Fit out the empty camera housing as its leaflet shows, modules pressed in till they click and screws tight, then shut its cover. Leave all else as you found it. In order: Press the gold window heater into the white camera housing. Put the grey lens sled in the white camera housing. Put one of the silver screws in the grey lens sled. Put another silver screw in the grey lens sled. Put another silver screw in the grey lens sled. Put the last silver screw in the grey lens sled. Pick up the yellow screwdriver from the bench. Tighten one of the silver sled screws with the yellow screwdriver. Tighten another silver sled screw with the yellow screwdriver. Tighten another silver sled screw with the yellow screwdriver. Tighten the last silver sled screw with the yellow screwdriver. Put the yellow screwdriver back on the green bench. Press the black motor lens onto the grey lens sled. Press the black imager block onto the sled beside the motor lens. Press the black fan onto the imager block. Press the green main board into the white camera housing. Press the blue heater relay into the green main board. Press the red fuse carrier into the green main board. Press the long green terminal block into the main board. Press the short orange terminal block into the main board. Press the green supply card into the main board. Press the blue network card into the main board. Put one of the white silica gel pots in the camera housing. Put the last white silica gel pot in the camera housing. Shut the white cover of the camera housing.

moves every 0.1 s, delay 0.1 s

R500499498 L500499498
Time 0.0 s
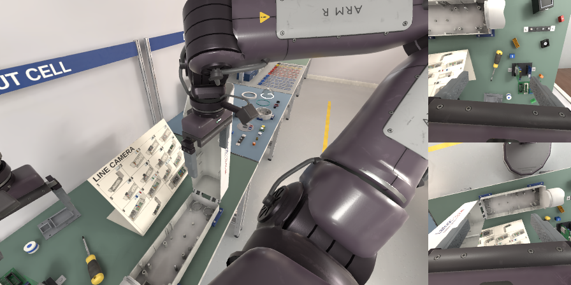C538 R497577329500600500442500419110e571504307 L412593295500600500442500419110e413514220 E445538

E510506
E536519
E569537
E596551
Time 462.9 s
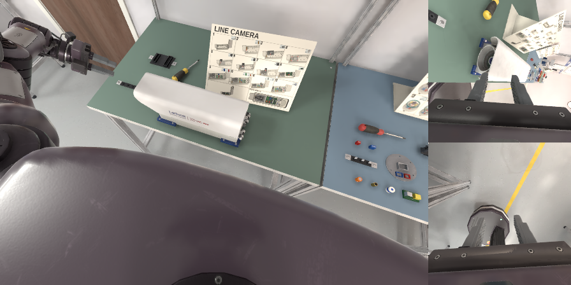C566 R631641200500600499517499401050e591528156 L405634385582557505557418503041e401562314 E520566

hold
hold
hold
hold
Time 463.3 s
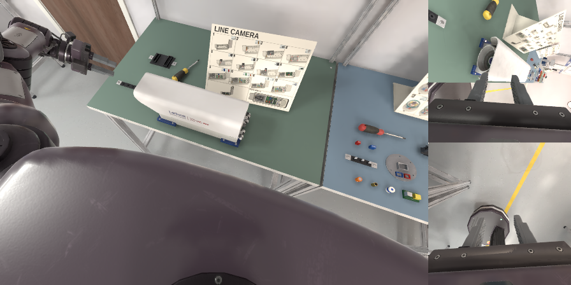C566 R631641200500600499517499401050e591528156 L405634385582557505557418503041e401562314 E520566

done
